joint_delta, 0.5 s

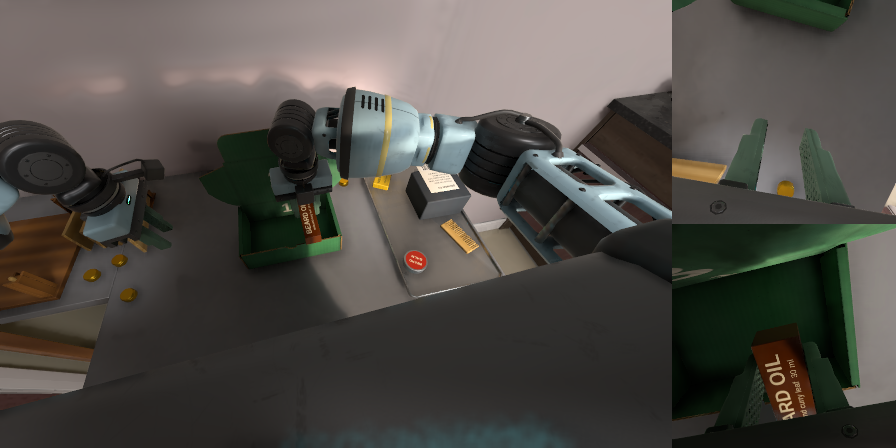R joints 98 16 -85 87 76 -90 71, 507 -39 907, 3 0 -100, -1 -100 0, 33. L joints 102 53 -85 108 87 -81 -36, 485 240 946, 5 -15 -99, -100 -2 -5, 29. Torso joints 452. Base. Head -14 56. Camera 156 -18 1355, 55 -14 -83, -25 -97 0

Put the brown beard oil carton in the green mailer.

R491481498432491519452497 L500500500499500500499500 B500500500
